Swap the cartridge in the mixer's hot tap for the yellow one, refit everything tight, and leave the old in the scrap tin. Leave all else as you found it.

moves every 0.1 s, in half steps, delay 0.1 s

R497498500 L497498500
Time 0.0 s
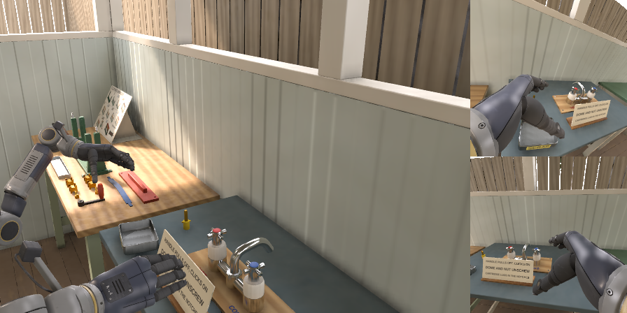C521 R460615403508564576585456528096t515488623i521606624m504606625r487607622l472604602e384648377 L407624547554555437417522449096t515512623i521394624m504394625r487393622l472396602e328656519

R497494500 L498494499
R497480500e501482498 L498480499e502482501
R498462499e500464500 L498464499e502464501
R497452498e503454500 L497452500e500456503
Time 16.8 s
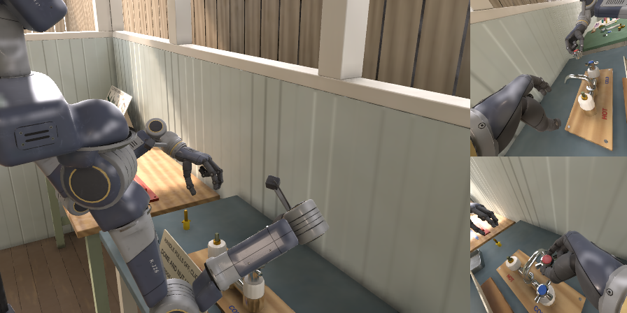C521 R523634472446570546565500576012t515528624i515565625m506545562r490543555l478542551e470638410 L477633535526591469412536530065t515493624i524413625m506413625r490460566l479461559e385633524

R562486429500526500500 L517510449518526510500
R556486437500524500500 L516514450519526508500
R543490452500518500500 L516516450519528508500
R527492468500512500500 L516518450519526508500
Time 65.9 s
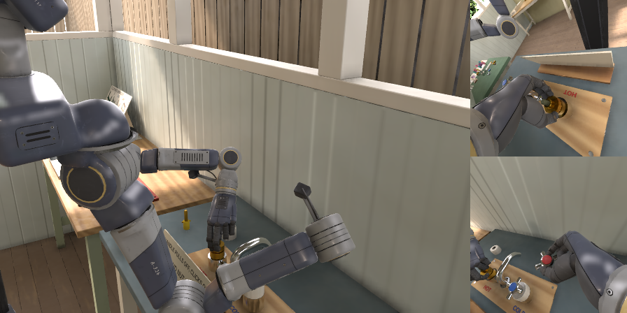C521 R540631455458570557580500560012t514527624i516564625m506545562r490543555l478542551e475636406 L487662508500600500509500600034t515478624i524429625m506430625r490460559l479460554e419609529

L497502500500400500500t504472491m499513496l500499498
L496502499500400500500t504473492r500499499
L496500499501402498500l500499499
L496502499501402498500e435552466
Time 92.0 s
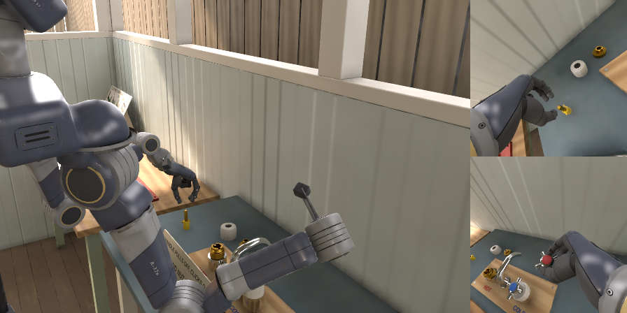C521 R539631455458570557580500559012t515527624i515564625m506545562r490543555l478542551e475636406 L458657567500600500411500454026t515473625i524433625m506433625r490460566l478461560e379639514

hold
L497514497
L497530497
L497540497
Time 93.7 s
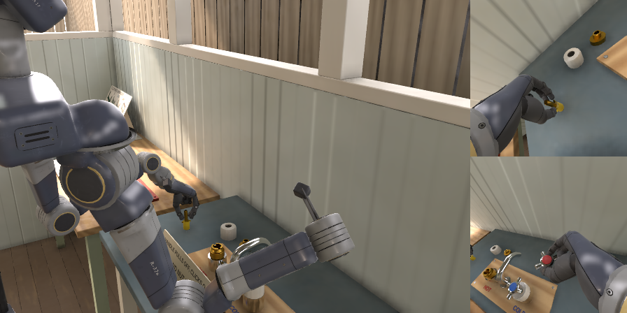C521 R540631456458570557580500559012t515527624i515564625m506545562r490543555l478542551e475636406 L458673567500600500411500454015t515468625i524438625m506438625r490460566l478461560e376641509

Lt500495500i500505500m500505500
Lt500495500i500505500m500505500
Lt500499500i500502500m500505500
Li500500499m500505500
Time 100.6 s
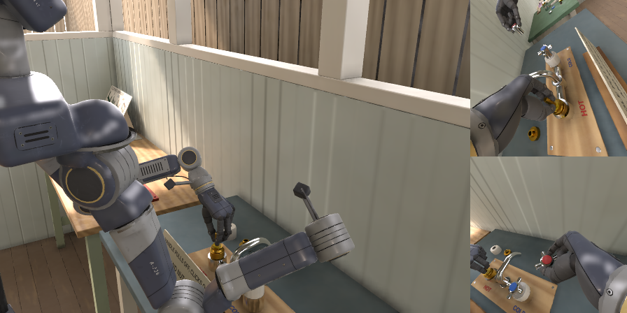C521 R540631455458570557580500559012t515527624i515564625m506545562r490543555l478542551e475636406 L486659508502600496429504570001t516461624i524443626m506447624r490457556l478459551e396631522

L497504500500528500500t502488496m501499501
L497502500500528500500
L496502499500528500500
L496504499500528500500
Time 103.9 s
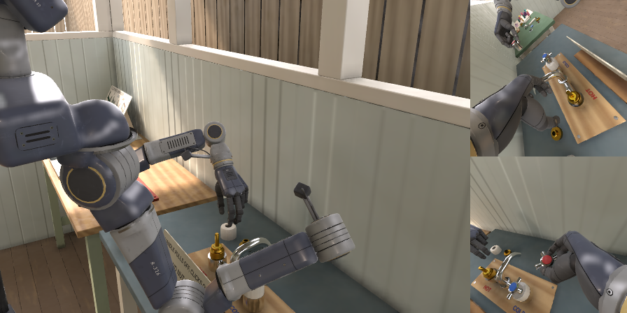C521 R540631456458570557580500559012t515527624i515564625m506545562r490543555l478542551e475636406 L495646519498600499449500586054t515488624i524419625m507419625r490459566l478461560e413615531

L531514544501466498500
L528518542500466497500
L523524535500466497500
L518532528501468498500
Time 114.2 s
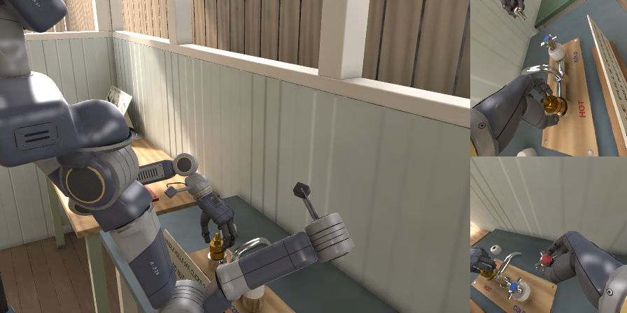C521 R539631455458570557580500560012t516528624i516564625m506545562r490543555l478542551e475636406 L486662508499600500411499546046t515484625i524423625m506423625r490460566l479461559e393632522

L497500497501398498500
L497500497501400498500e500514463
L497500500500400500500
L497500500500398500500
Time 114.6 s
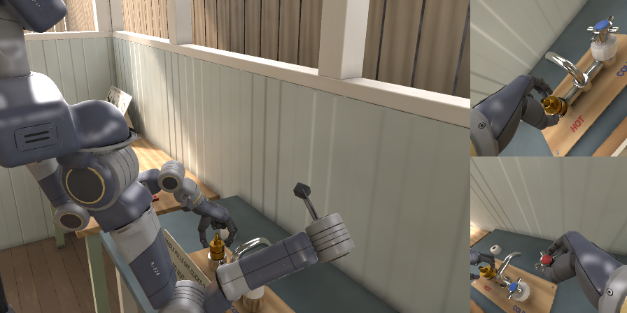C521 R540631455458570557580500559012t516528624i516564625m506545562r490543555l478542551e475636406 L486662508500600500404500471046t515484625i524423625m506423625r490460566l479461559e388638512

L498500499502402501500t500495500i500504500m500504500
Rt505538483 L500498500502422501500i500510500
L498498499502446501500t500495500i500504500m500505500
L497498500502472501500t500500499i500504500m500504500
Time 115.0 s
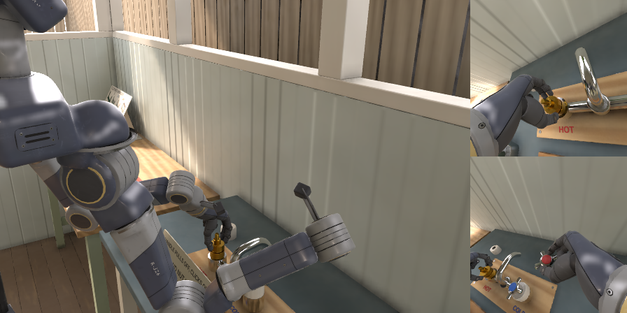C521 R540631455458570557580500559012t516528624i516564625m506545562r490543555l478542551e475636406 L487662508500600500442500419038t515481625i524429625m506427625r490460566l479461559e398636508

Lt500499500i499500500m500499500
L496500499500500500500t501489498i499506499m500503499r500500499l500500499
L496500499t502477495i498510498m500509497r500500497l500500498
L497500500500506500500t501479495i499510498l501500497
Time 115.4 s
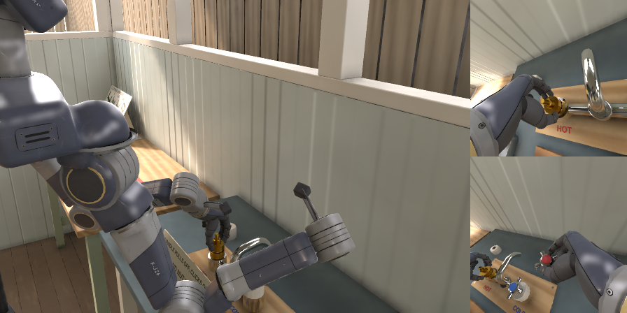C521 R540631455458570557580500559012t516528624i516564625m506545562r490543555l478542551e475636406 L487662508500600500448500414036t515479624i524429625m506428625r490460565l479461559e401635507

L497500500500528500500t500483496m500508498r500500497
L496500502500554500500t500481496i499510498r500500497l501499497
L496500502499576502500r500500497e450512516
L496500502499590502500t501480495r500500497l500500498
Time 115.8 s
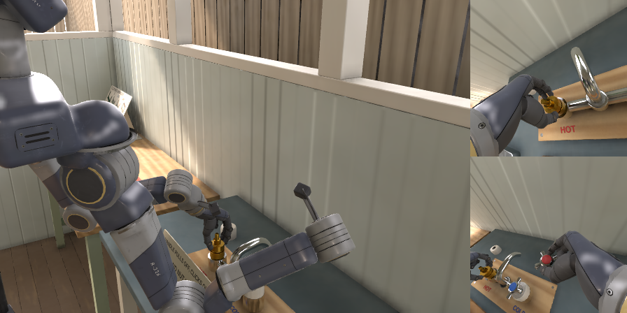C521 R540631455458570557580500559012t516528624i516564625m506545562r490543555l478542551e475636406 L487662508500600500426500433034t515478624i524430625m506429625r491460561l480461555e396637508

L496500502500596500500t501477494i498512497m500510497r500500497l500500498
L497500500500598500500t501474492i498513496m500511496l500500498
L497500500500598500500t501473492i498514496m500512496r499499498l500499498
L496500502498598499500
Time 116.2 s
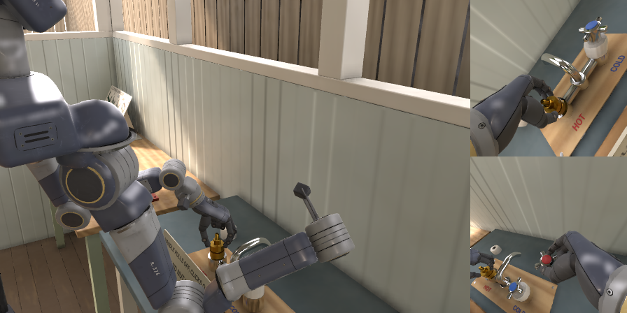C521 R540631455458570557580500559012t516528624i516564625m506545562r490543555l478542551e475636406 L487662508499600501400499499033t515478624i524430625m506429625r491460558l479460553e388638512

L497500503498598499500l500499499e530462564
L499500502499600502500r500498499l500499499
L499500502499600502500
L499500502500598500500
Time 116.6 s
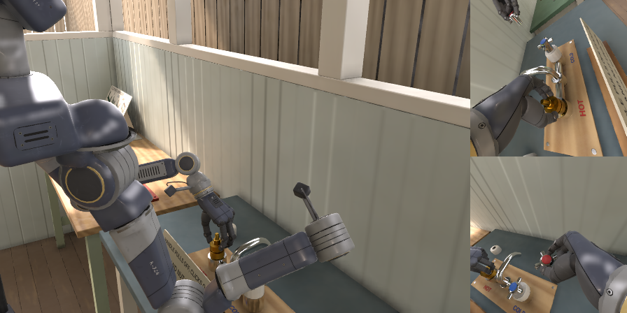C521 R539631455458571557580500559012t516528624i516564625m506545562r490543555l478542551e475636406 L486662508500600501427499568033t515478624i524430625m506429625r490458557l478459551e393630525

L497500500500598500500
L497500500499594502500
L500498500499570502500
L498498499500546500500
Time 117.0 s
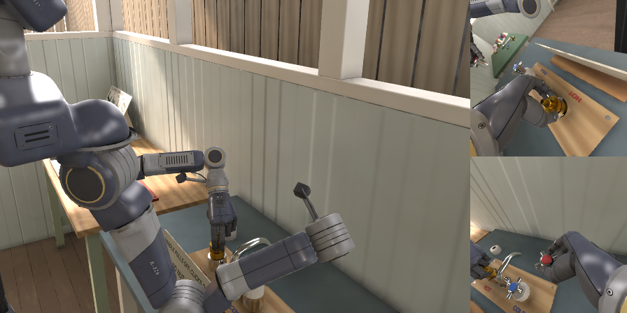C521 R540631455458570557580500559012t516528624i516564625m506545562r490543555l478542551e475636406 L486662508500600500488500599033t515478624i524430625m506429625r490458556l478459551e410617531

L498498499500536500500
L498498499500534500500
L496498499500490500500
hold
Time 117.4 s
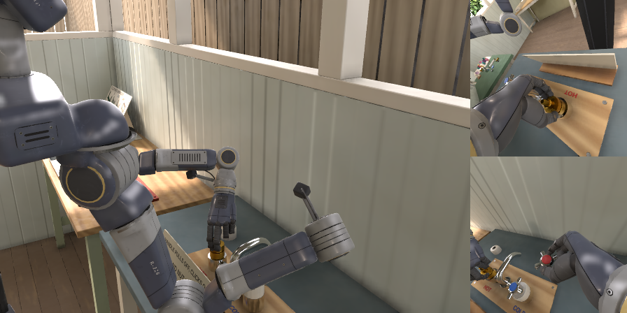C521 R540631455458570557580500559012t516528624i516564625m506545562r490543555l478542551e475636406 L486662508500600500512500599033t516478624i524430625m507429625r490458556l478459551e418611529

L497498500
hold
hold
L498498499501514498500
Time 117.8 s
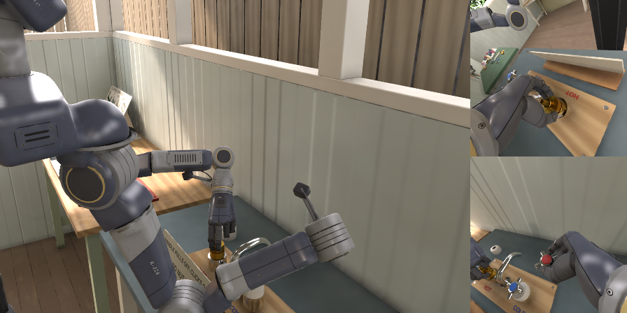C521 R539631455458570557580500559012t516528624i516564625m506545562r490543555l478542551e475636406 L486662508500600500502500600033t514478624i524430625m507429625r490458556l478459551e415613530

L498498499501530498500
L498498499500536500500
L498498499500536500500
L497498500500536500500
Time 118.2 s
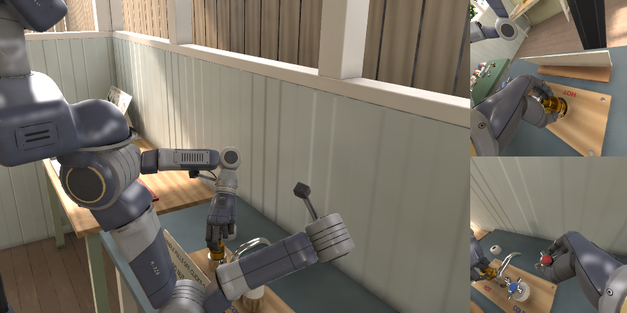C521 R540631455458570557580500559012t516528624i516564625m506545562r490543555l478542551e475636406 L486662508500600500523500597033t515478624i524430625m507429625r490458556l478459551e420610528

L496498499500534500500
L497498497500522500500
Lt501476493i499511497m499511496r500499499l500499500
Lt501473492i498513497m499512496
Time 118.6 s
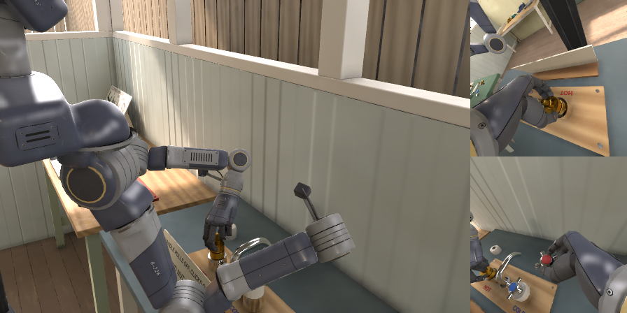C521 R540631455458570557580500559012t516528624i516564625m506545562r490543555l478542551e475636406 L486662508500600500542500591033t515478624i524430625m506429625r490458556l478459551e426605525

Li498513497
Lt501480495i499510498m500509497
Lt500493499i500503499m500503499
Lt500501500i500499500m500499500
Lt500502500i500498500m500498500
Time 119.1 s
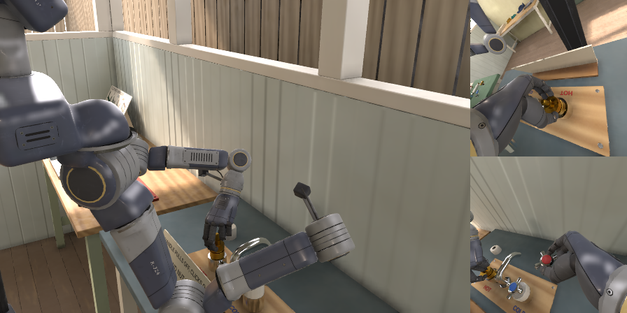C521 R540631455458570557580500559012t516528624i516564625m506545562r490543555l478542551e475636406 L486662508500600500542500591035t515479625i525430625m506429625r490457556l478458551e426605525

Lt500502500i500497500m500497500
Lt500503500i500496500m500496500
Lt500504499i500496500m500496500r500502504l500501501
Li499497500l501503504
Lt500501500i499498500r500502507l501502506
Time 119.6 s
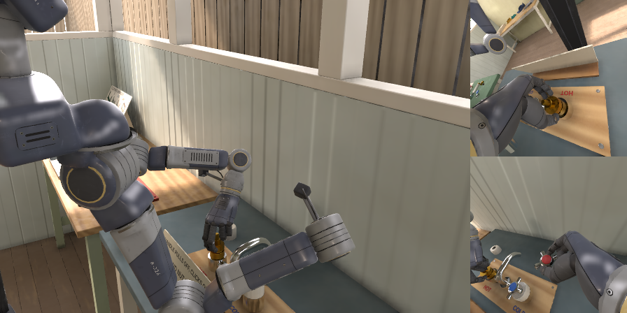C521 R540631455458570557580500559012t516528624i516564625m506545562r490543555l478542551e475636406 L487662508500600499542500591044t515483624i525425625m506424625r490458557l478458551e426605525

Ll500501504
L496498502500498500500r500500504
L497500500500484500500t500499500r500500502l500500502
L498500499501464498500r500500502
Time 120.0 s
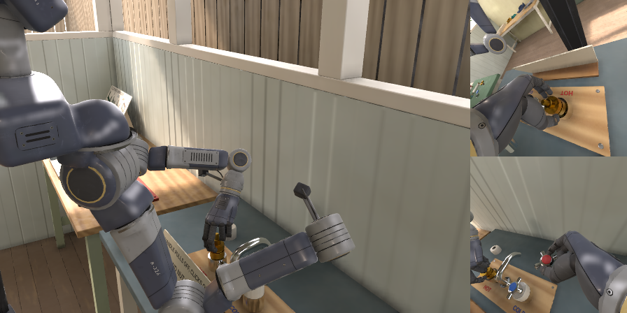C521 R540631455458570557580500559012t516528624i516564625m506545562r490543555l478542551e475636406 L486662508500600500542500591046t515484624i524423625m506423625r490460563l478460556e426605525

L496500499501436498500r500500502e440546531
L496498502500412500500l500500501
L494498500498402499500
L496498499498400499500l501500501
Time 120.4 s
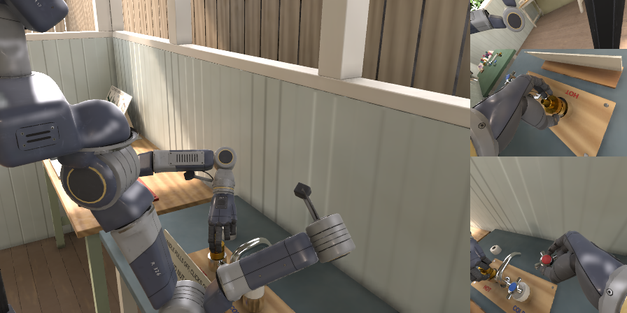C521 R540631455458570557580500560012t516528624i516564625m506545562r490543555l478542551e475636406 L487662508500600501497499600046t515484624i524423625m506423625r490460566l478460558e414614530

L497498497498400499500
L498498499500400500500
L498498499499400502500
L498498499498400499500
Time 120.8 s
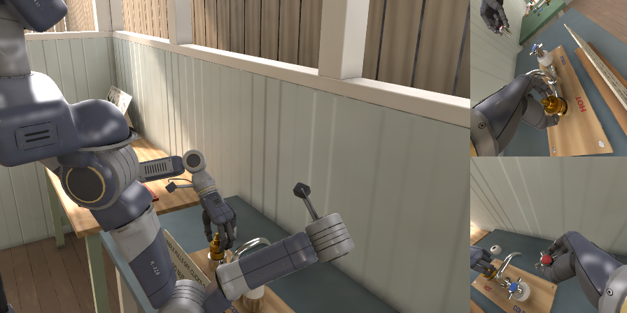C521 R539631455458570557580500560012t516528624i516564625m506545562r490543555l478542551e475636406 L487662508500600500428500569046t515484624i524423625m506423625r490460566l479460559e395629526

L497500497500400500500
L496500499500400500500
L498498499500400500500
L498500499500400500500
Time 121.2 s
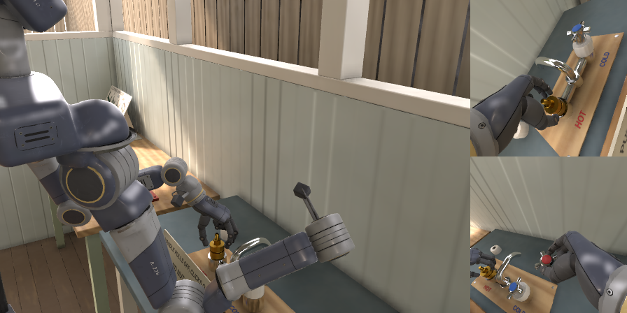C521 R540631455458570557580500559012t516528624i516564625m506545562r490543555l478542551e475636406 L486662508501600500400501499046t515484624i524423625m506423625r490460566l479460559e387638514

L498500499502398501500e543492486
L497500500500402503500t500496500i500504500m500503500
L497500500502422501500t500493500i500507500m500507500
L498500499502446501500t500492499i500503500m500503500r500500499
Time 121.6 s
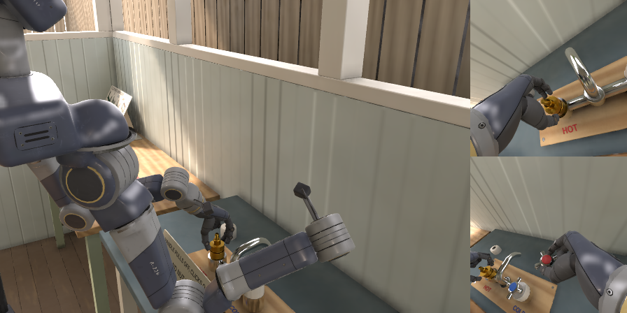C521 R540631455458570557580500559012t516528624i516564625m506545562r490543555l478542551e475636406 L487662508501600499428500430044t515483624i524424625m506424625r490460566l479460559e395637509

L498498499500472500500t500501500i500502500m500502500r499500500
Rt504538483 Lt501493499i500503499m500503499
Lt503482497i499508499m500508498r500500497l500500498
Lt503472492i499513497m500512496
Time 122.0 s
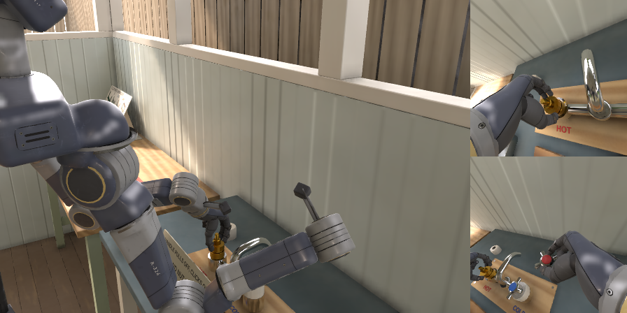C521 R540631455458570557580500559012t516528624i516564625m506545562r490543555l478542551e475636406 L487662508501600500448500414037t515480624i524428625m506428625r490460566l479460559e400635508

L497498500500504500500t503472492m500512496l501500497
L497498500500528500500t504472492i498515497m500513496r500500497
L499500502500554500500l501500498
L497500500500576500500t504472491r500500497l500500498
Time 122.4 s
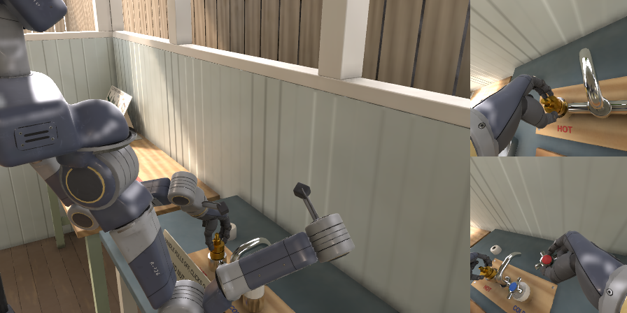C521 R540631455458570557580500559012t515528624i516564625m506545562r490543555l478542551e475636406 L486662508501600500441500420033t515478624i524429625m506429624r490460562l479460556e398636508

L498500499500592500500t503471491r500500497l500500498e451510518
L498500499500596500500
L498500499500598500500i498514496r500499497l500499498
L498500499500598500500
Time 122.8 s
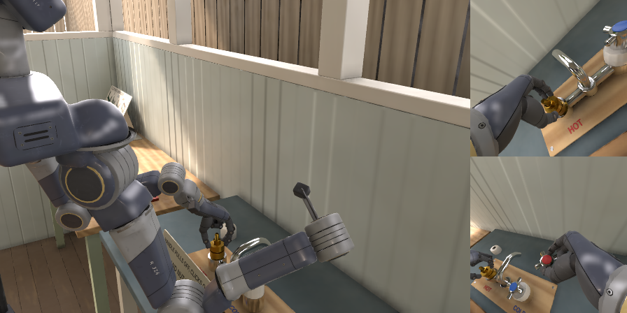C521 R539631456458570557580500560012t515528624i516564625m506545562r490543555l478542551e475636406 L487662508500600500404500472033t516478624i524430626m506430624r490460559l479460554e388638512

L497500497500598500500
L497500497500598500500r499499499l500499499
L497500497500598500500
L496500499500598500500
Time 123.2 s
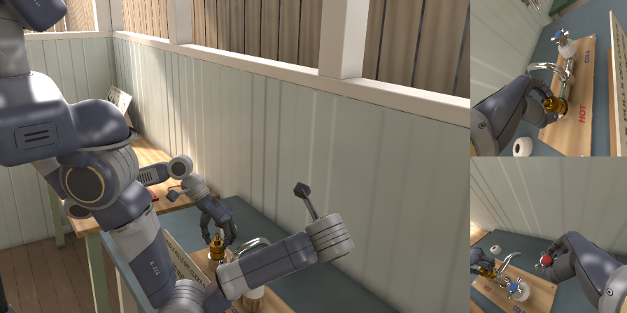C521 R540631455458570557580500559012t515528624i516564625m506545562r490543555l478542551e475636406 L487662508500600500411500545033t516478624i523430625m506430624r490459557l479459552e391633522

L497500497500598500500r500499499l500500499
L497500497500598500500
L496500499500594500500
L496500499500570500500
